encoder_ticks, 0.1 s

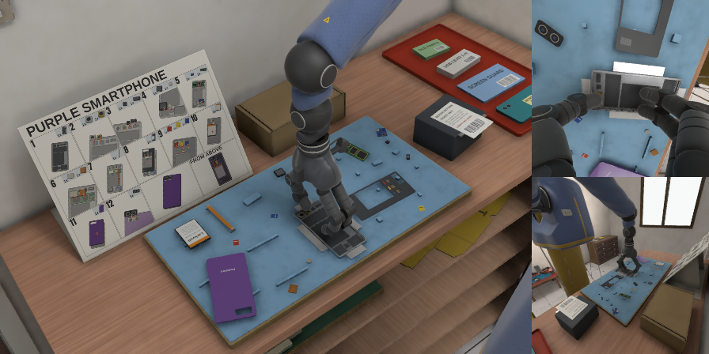R joints 103 17 -122 113 -59 4 6, 628 -5 40, -5 1 -100, -100 7 5, 57, tips 0 -40 166, 15 39 167, -15 39 167. Torso joints 703. Camera -46 645 1034, 58 -45 -68, -67 -74 -8
3224,2247,660,3334,1375,2092,2118,57,0,-40,166,15,39,167,-15,39,167,703

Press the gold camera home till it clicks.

3220,2246,658,3331,1376,2089,2116,57,0,-40,166,15,40,167,-15,40,167,703
